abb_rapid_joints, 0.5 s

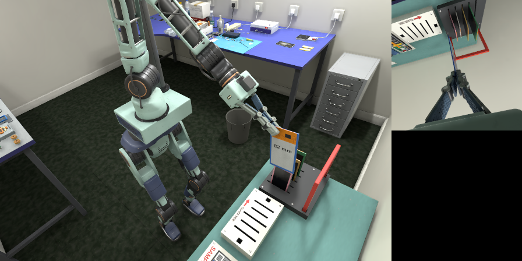R joints -31 -1 -11 139 53 -17 -42, 523 108 291, 80 4 -59, -5 100 0, 2. Torso joints 406. Base. Camera 733 -361 746, -57 47 -67, 71 70 -10
MoveAbsJ [-31.1,-1.2,-11.1,139.4,53.4,-17.4,-41.8], vmax, fine, tool0;
g_MoveTo 1.5;
Set_torso [406.5];
Set_base [0.0,0.0,0.0];

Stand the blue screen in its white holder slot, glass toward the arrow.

MoveAbsJ [-16.5,5.8,-15.8,140.2,-8.6,-15.4,8.2], vmax, fine, tool0;
g_MoveTo 0.0;
